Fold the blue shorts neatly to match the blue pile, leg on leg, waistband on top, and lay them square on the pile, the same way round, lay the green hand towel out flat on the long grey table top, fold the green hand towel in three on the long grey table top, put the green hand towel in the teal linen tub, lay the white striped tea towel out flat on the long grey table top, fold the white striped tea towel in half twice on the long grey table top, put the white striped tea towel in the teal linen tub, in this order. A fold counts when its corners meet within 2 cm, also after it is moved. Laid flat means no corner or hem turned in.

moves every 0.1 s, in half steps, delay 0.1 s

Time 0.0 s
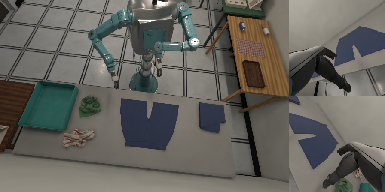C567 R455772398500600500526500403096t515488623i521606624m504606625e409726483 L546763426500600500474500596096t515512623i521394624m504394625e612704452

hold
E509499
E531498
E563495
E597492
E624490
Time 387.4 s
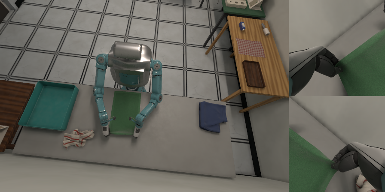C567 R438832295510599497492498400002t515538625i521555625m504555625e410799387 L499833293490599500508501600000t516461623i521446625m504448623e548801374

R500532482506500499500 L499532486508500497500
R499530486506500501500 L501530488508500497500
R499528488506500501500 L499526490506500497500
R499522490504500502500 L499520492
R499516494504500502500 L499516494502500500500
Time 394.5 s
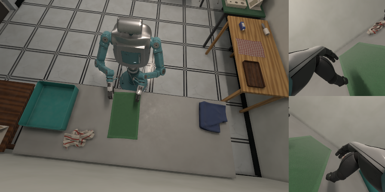C567 R440816384509590457488458410069t515505624i521589625m504589625e398816478 L501816378483590459505542590070t515496624i521411626m504411625e565815459

hold
hold
hold
R501502510498500502500t500498500i500502500m501502500 L501502510498500498500t500501500i500498500m500499500
R504504520t500497500i500503500m501503500 L502504522t500503500i500496500m500497500
R507506532496502504500t500496500i500504500m500504500 L505506534496498496500t500504500m500496500
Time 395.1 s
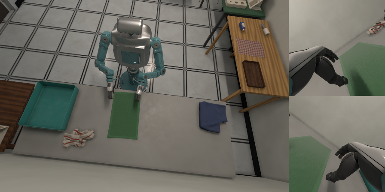C567 R440816384509589456489457410070t515504624i521589625m504589625e397816479 L501816379483589459505543590070t515496624i521411626m504410625e565815460

R507510537497502506500i500502500 L506508540493498495500i500497500
R508514543495502508500t500495500i500505500m500505500 L504514546493498493500t500505500i500496500m501496500
R508518547495502508500t500497500i500503500m500503500 L505518552493498493500t500503500
R510522549495502508500t500494500i500506500m500506500 L507520554493498493500t500505500i500495499m500494500
R510524549495502507500t500497500i500503500m500503500 L507524552493500493500m500496500
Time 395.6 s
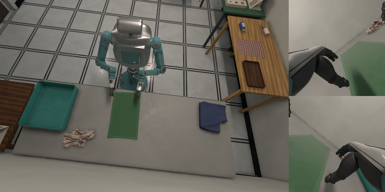C567 R442819394503588453490453412082t515498624i521595626m504595625e398820488 L503819389488588454506547588083t515502625i521404626m504405625e567819469

R510528547495502507500t500495500i500505500m500506500 L506528548493500495500t500505500i500494500m500494500e520508544
R508532543495502507500m500503500 L504532546493498495500t500503500i500497500m500498500e518506545
R508538539495502507500t501496499i500504499m500505500 L504538542495498494500t500504499i500496500m500496500
R507544534497502506500e498502542 L503544536497498494500m500497500
R504550522 L504550524498500496500
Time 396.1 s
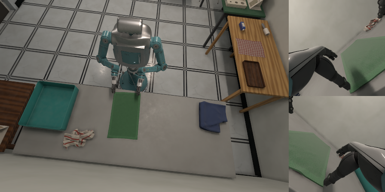C567 R444826406497585448491448415095t515492624i522602625m504602625e399822501 L505826402493585448508552585095t515508624i522398625m504399625e572821481

R501554512 L503554514
R501556506500500500500t500499500 L501556506
R500556504 L500556504
R500552502 L500552502
R500546500 L500546500e501502508
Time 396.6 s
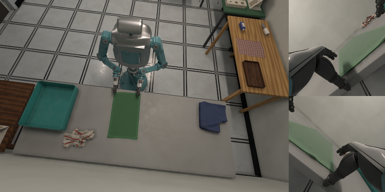C567 R445840410495585447492447416096t515489624i522604625m504604625e399823509 L505840406495585447509553584096t515510624i522396625m504396625e573822489

R500536500 L500536500e500502502
R500528500 L500528500e500500502
R500514500 L500516500
hold
R500500500
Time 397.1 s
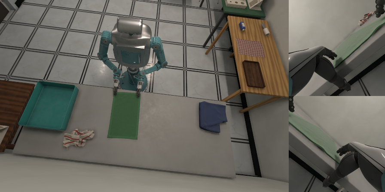C567 R445849410495585448492447415096t515490624i522604625m504604625e400823511 L505849406495585447509553584096t515510624i522396625m504396625e573822491

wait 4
R500498498 L500498498
hold
hold
hold
R500502500 L500502500
R500506500 L500506500
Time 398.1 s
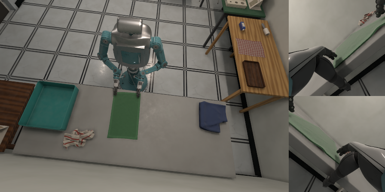C567 R445849410495585448492447415096t515490624i522604625m504604625e400823511 L505849405495585447509553584096t515510624i522396625m504396625e573822490

R500510500 L500508502
R500510500 L500508502
R500508500 L500510500
R500508500 L500510500
R500508500 L500508500
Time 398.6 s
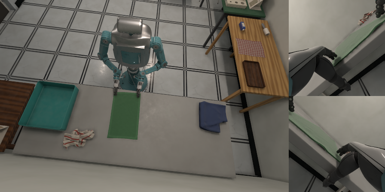C567 R445851410495585447492447415096t515490624i522604625m504604625e400823511 L505851406495585448509553585096t515510624i522396625m504396625e573822491

R500508500 L500508500
R500508500
Re496500496
L500502500
hold
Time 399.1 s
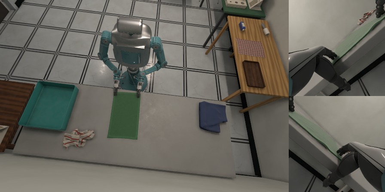C567 R445853410495585447492447416096t515490624i522604625m504605625e400823511 L505852406495585447509553584096t515510624i522396625m504396625e573822491

hold
Li499500500
hold
Rm500499500 L500502500
hold
Li500501500
Lm500501500
hold
R500502500 L500502500
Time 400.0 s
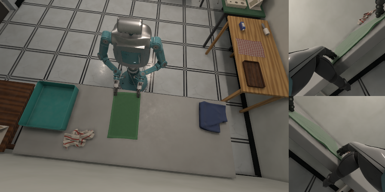C567 R445853410495585447492447416096t515490624i522604625m504604625e400823511 L505853406495585447509553584096t515510624i521396625m504395625e572823491

R500504500
L500504500
R500504500
R500506500i499499500 L500502500
R500504502 L500502502i501502501m500502501
R499504506 L501502506
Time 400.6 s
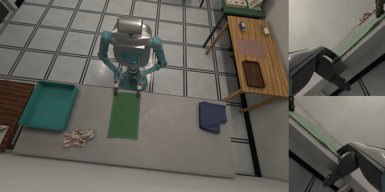C567 R445853410495585447492447416096t515490624i522605624m504605625e400823511 L505853406495585447509553584096t515510624i521395624m504395625e572823491

R499504512m501497501 L501502510
R499504516i500498501 L501504514i500503500m500503500
R502504518i500497501m500496501 L502504518m500504500
R502504520 L502502518
R502504522i500495501m500495501 L502502518i500504501
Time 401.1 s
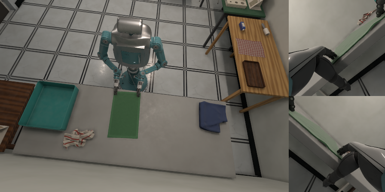C567 R445853412495585447492447416096t515490624i521606624m505606625e400823514 L506853408495585447509553584096t515510624i522396624m504395625e573822493

R500506522i500495501m500495501 L502504518i499506502
R500506522i500494502m500495501 L502504520i499507502m500503501
R500506522i500492502m500495501 L502504520i499509502
R500504522i500491502 L502504520i500510502
R500506520i500490502m500495501 L502504518i500511503
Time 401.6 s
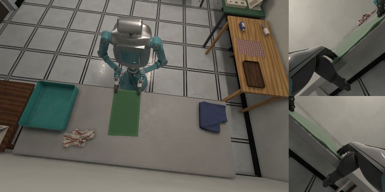C567 R445853418495584447492446416096t515490624i521604625m504605625e399822518 L506853413494584447509554584096t515510624i521398625m504396625e574822497

R502508522i500490502 L502504518i500511503
R502506522i500489502 L504506520i499512502
R500506522i500488503 L504506520i499512502
R500508522i499487503m499497500 L502504520
R500508520 L502506518
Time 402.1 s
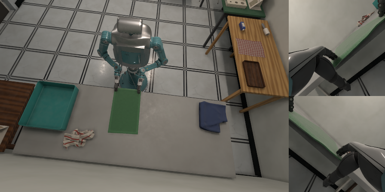C567 R445853423495584446492446416096t515490624i521600625m504603626e399821523 L506852418494584446509554584095t515510624i521402626m504398626e575821501

R502508520i499488502 L501506516i500510502m500499500
R501508516m500499500 L501504514
R499506512m501500500 L501504510
R499508508m500501500 Lm500499499
hold
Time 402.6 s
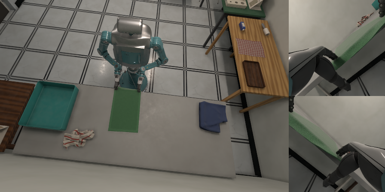C567 R446852427495584446492446416095t515490624i521598626m504601626e398821526 L507852421494584447509554584095t515510624i521403627m504397626e576821503

Rm500502500 L502506502m500499500
hold
L500506502i500508501
hold
hold
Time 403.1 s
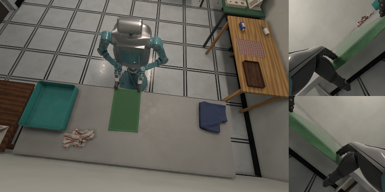C567 R446852427495584446492446416096t515490624i521598626m504603626e398820526 L507852421494584447509554584096t515510624i521403627m504396625e576821503

hold
hold
hold
Li500509502
hold
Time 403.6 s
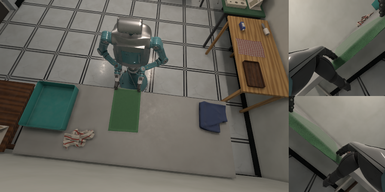C567 R446852427495584446492446416096t515490624i521598626m504603626e398820526 L507852421494584447509554584096t515510624i521403626m504396625e576821503

Rt500501500i499489502 Lt500499501i500510502m500501500
R500506502500500500500 L502506500498500500500
R500506500496500502500t500502501i500494502m500498500 L502506498496500500500t500497501i500503501m500502500
R500506498492500503500i500501500 L502506496492498501500t500495501i500499500m500501500
R502504496490500501500t500504500i500503499 L501504494488498501500t500491502i499500500m500502500
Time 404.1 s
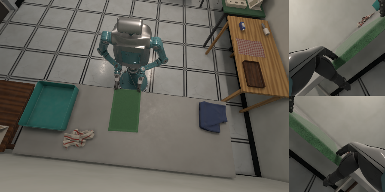C567 R446852427495583444492444418094t515491624i521597627m504603626e399820527 L507852421494583445508556583094t515509624i521404627m504397625e576821504

R501502492488502501500t500502501i500505499m500501500 L501502492486500501500t500498500i500498499m500504500
R499500492486502501500t500506501i500503499m500499500 L501500492484500501500t500498500m500505500
R499500492484500501500t500503500i500505499 L499502492484500501500t500500499i500500499m500505500
R499502492484500501500t500504500i500498499m500496500 L497502492484500501500t500498499i500502499m500505500
R501502492484500501500t500502500i500495499m500496500 L499502492484500501500t500498499
